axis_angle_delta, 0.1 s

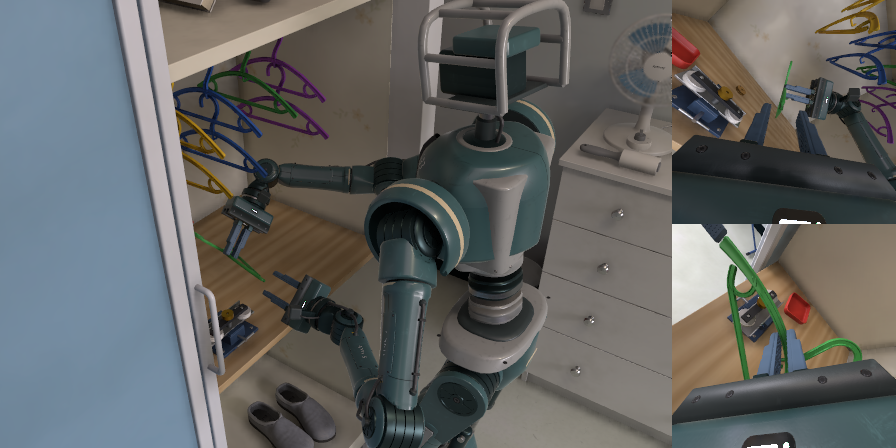R 542 178 170, -10 79 -61, 50 57 66, 10. L 380 218 170, 99 -11 1, -9 -72 69, 36. Base. Camera -388 1065 1084, 48 -68 -55, -82 -57 -1

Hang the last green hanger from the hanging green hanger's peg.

right position: 0.0 0.0 0.0; gripper: 0.0
left position: 1.8 0.3 -0.1; rotation: 0.36 -0.62 -0.70 2.9
base: 0.0 0.0 0.0
